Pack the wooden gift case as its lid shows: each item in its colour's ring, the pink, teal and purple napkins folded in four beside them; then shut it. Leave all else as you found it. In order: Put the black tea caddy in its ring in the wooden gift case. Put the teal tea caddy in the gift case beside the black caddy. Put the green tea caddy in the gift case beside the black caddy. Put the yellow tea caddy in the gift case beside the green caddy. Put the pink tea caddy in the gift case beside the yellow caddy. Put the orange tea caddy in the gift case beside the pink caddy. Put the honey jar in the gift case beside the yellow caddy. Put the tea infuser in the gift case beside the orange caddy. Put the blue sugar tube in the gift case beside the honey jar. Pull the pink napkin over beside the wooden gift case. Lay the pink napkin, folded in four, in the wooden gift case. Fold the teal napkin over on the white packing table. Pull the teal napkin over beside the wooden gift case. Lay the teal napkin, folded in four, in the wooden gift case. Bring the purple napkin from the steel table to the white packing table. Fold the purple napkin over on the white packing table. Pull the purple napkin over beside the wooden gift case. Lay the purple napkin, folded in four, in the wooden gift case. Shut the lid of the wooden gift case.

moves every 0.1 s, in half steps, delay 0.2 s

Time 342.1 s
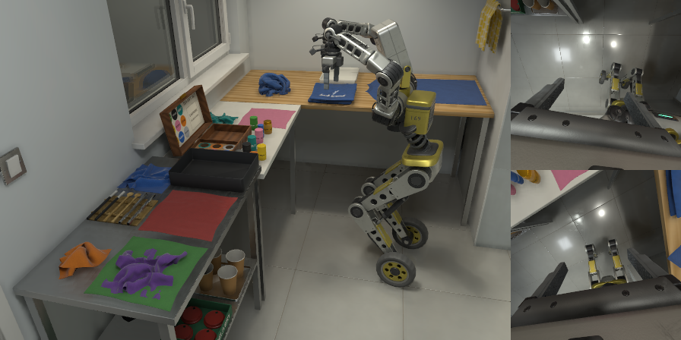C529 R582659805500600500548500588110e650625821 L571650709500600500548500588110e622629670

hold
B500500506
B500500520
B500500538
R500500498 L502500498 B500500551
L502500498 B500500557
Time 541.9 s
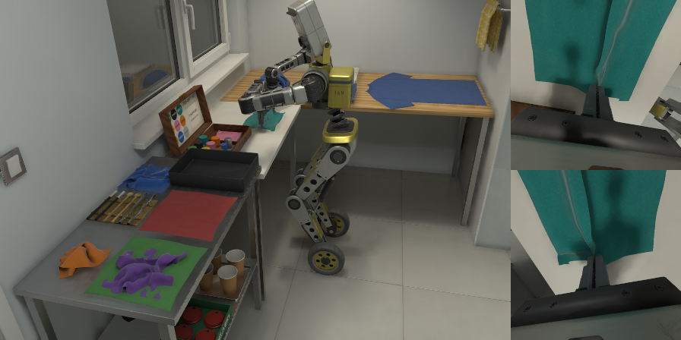C529 R511731866500600500405500530002e566667912 L493731810500600500596500471002e479677739

R502458498 L503458497
R502458498 L503458497500498500500
R503458497500498500500 L505458497
R503460495 L507460496
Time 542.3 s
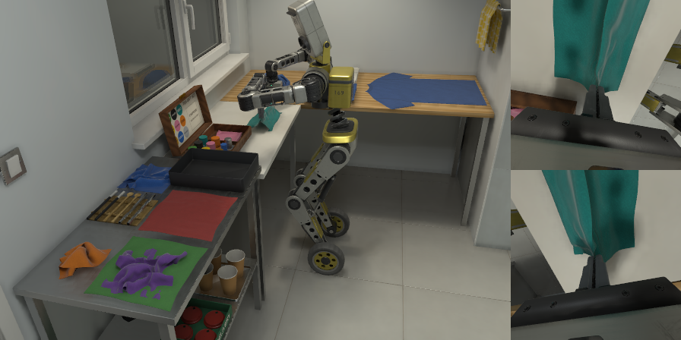C529 R511722866500600500404500529002e567665912 L494722809500600500596500472002e478672739

R503464495 L505462497
R503468495 L505468495498498500500
R505472495500498500500 L507472494
R507476492 L508476492
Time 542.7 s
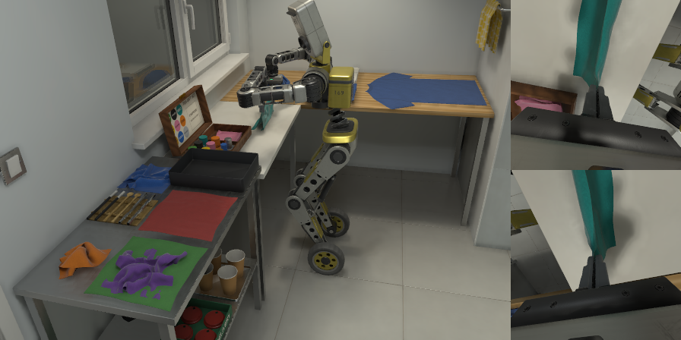C529 R512713865500600500404500529002e567662912 L495713808500600500596500472002e478668739

R510478492 L510478490
R514480487 L515478484500498498500e498482490
R515480482e498484498 L519480482e497468486
R518480480500498500500e498486500 L520482479e501462484
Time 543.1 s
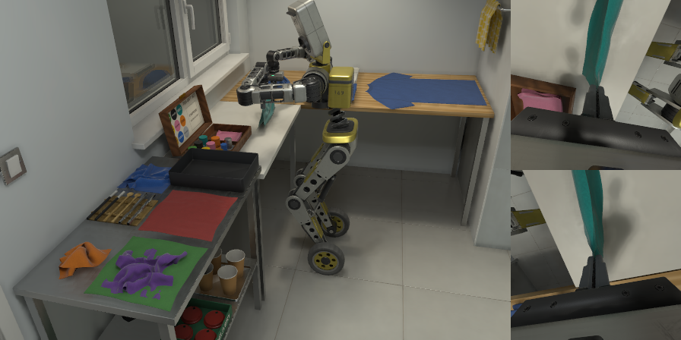C529 R514708863500600500404500528002e567661912 L498708806500600499596500473002e478665738

R518480480 L520482479
R518486480 L519484482500498500500
R515488482 L517486482
R512490487 L514490487
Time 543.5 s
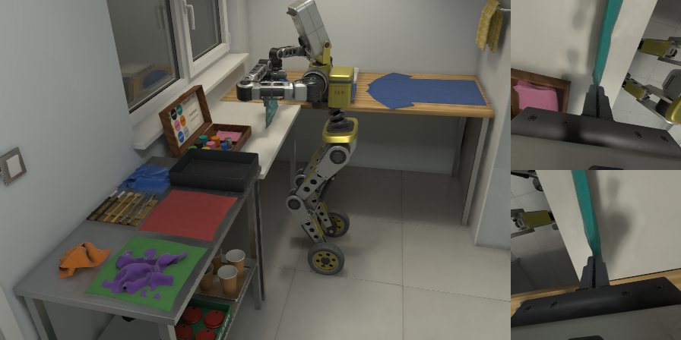C529 R518704858499600500404499527002e566659912 L502704802500600500597500474002e477660735

R507494492 L508494492
hold
hold
hold
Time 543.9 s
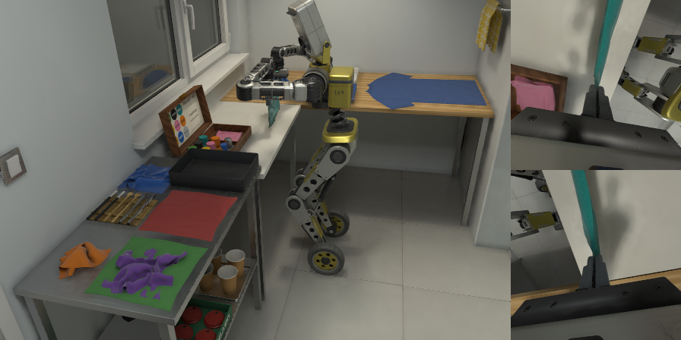C529 R520702857499600500404500527002e566658911 L504703799500600500597500474002e477659733

hold
hold
hold
R496504501500498498500 L496504501
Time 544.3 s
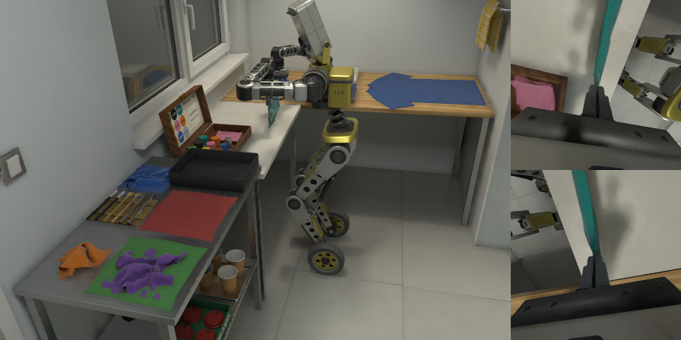C529 R520703857500600500404500527002e566658911 L504703799500600499597499474002e477659733

R488508503 L488508503500500498500
R479512505499500496500 L479514505499500494500
R473516508498500492500 L473518508499500494500
R469520509498500492500 L471520508499500494500
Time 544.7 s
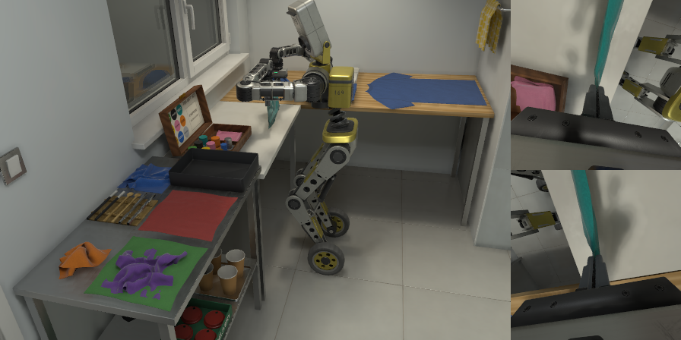C529 R517704857502600499403502526002e564659911 L501704800503600499597497474002e477660733

R469522509498500492500 L471522506498500492500
R469524509498500492500 L469524507498500492500
R467526509498500492500 L467526509498500492500
R465528510498500492500 L466528512498500490500
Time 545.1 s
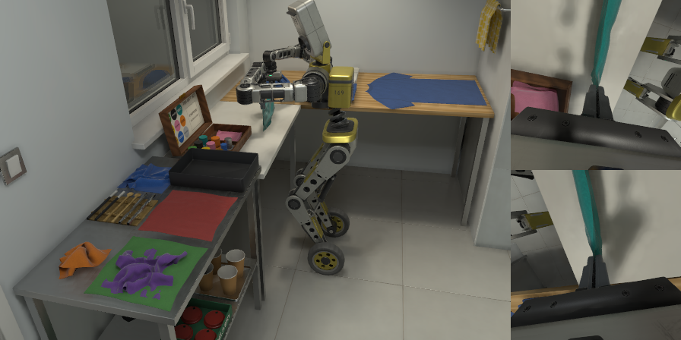C529 R510709859508600498404509526002e558661910 L495709802508600498596491474002e477664733

R463530510498500490500 L463530510498500490500
R461534510496500491500 L463534510496500491500
R461536510496500491500 L461536510495500489500
R462536512497500488500e461508482 L459536511497500488500
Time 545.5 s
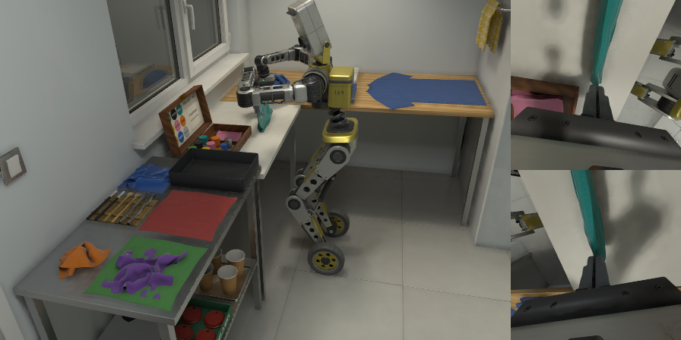C529 R502716861516599495405516526002e551663907 L487716804516599495595483475002e477668735

R459536511497500488500 L459536511497500488500
R459536511497500488500 L461536510497500488500
R464536512497500488500 L461536510498500490500
R465534510498500490500 L465534510498500490500
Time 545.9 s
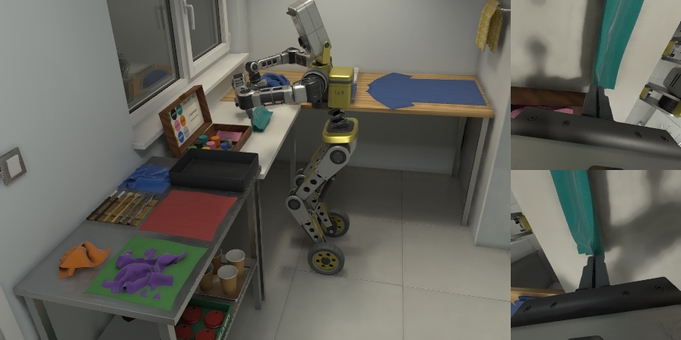C529 R493724864525597493407526525002e542666902 L478724806526596493593473475002e478673740

R467530507498500492500 L467530509498500490500
R469526509498500492500 L471526508496500493500
R473524508498500492500 L475524507496500493500
R477522507498500492500 L477522507498500492500
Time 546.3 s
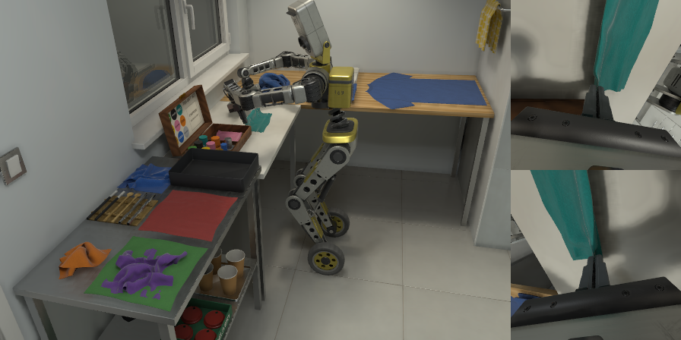C529 R486731866533594491409534525002e535670897 L470731808533594491591466476002e480676747

R479518507498500492500 L477518505498500492500
R479516505499500494500 L479516507499500494500
R480516504499500494500 L483516506499498494500
R486512503 L486512503
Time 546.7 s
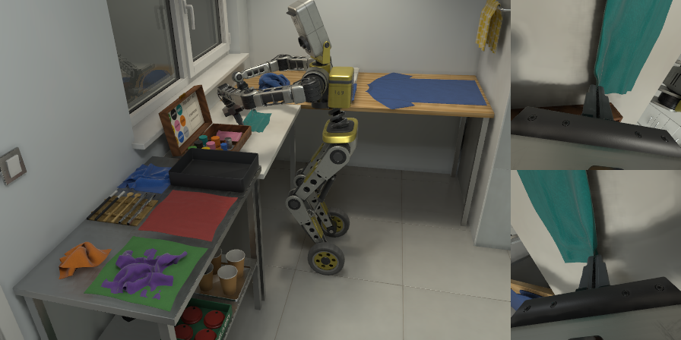C529 R481735867538592490411540524002e529672891 L465735810539592490588460476002e483677755

R492508502500500498500 L490508502500500498500
R497504503500500498500
hold
hold
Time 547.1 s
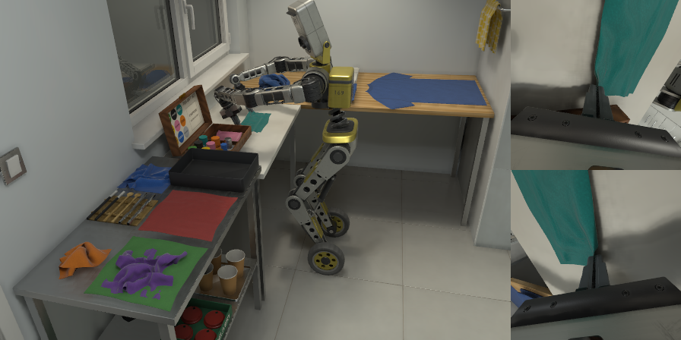C529 R479737868541591489413542524002e526674888 L463737810541591489588458477002e485678760

hold
hold
R496498501500500500511 L496500501500500500511
R490496502500500500524 L490498502500500500524
R486496503 L487496505
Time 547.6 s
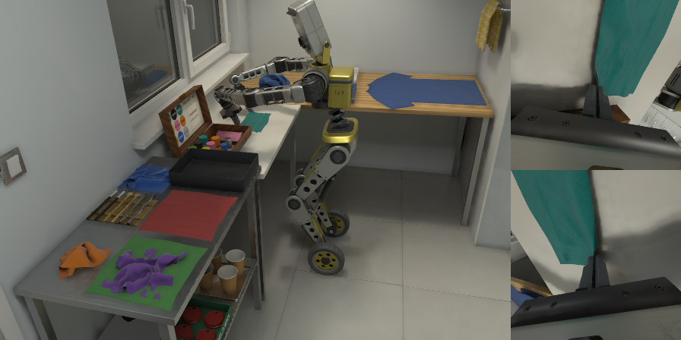C529 R478737868541591489413542524013e526674887 L463737810541591489588458477011e485677760

R484496503 L485496505
R482494504500500502500 L483494506
R483494506501500504500 L481494506501500504500
R485492505502500508500 L485492505502502508500
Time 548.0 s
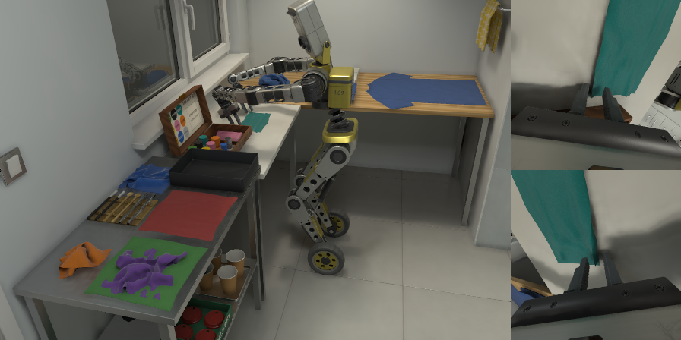C529 R475736868540591489412542524026e523673885 L459736811541591490588458477026e488676767

R488490503502500510503 L488490503502502510503
R494482501503500512500 L492482500503500512500
R498472500505500513500e518476525 L498472500503498514505
R502462500506500517500 L502464500504498518500e471476441
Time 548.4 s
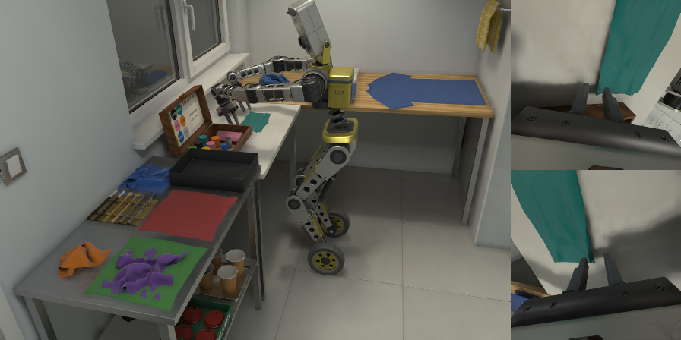C529 R472733869534594490410535524029e524672886 L457734812534593490590464476029e486674764

R502460500504500518505 L502460500506500517503
R502466500503500514500 L502466500505500513500
R502476500502500510500 L502476500502500510500
R500488500501500506500 L500486500501500506500
